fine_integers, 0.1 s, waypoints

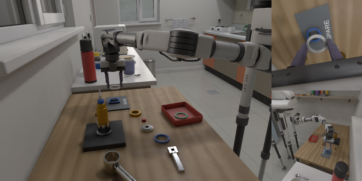R 704 -426 99, -1 0 -100, -94 35 1, 51. Base. Camera 1010 450 413, -40 -85 -35, -90 44 -5
70364,-42637,9887,17911,-25767,-104,5066,0,0,0

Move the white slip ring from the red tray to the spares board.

70739,-42970,9914,17986,-25741,29,4073,-8,-8,-1
